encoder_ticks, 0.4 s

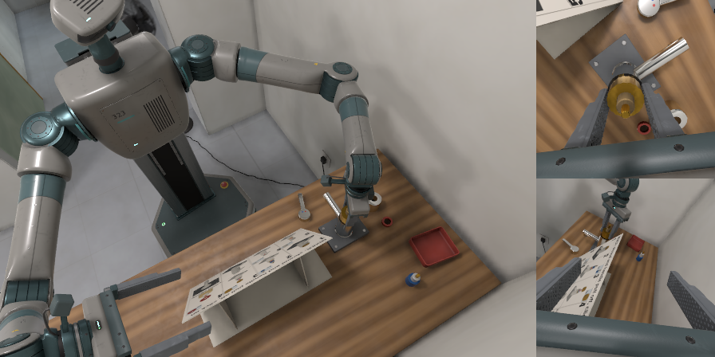R joints 73 33 -29 83 -74 88 -52, 693 -136 445, 12 88 -47, 96 2 28, 128. L joints 79 46 -74 86 -98 97 -87, 672 345 142, 0 0 -100, -82 58 0, 48. Torso joints 724. Base. Camera 905 -41 1078, -45 25 -86, 59 81 -8
2878,2423,1712,2994,1204,3049,1456,128,2947,2576,1201,3029,933,3149,1060,48,724,0,0,2048

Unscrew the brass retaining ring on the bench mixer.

2878,2423,1712,2994,1204,3049,1456,128,2928,2572,1233,3030,917,3164,1696,38,724,0,0,2048
